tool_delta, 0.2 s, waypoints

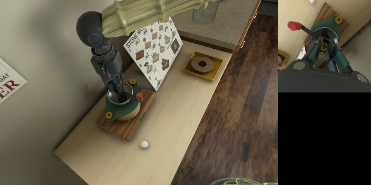R -139 444 355, 0 100 1, -98 0 19, 21. Camera 675, -9 82 57, 99 12 0

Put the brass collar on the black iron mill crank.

R501500502500500500494
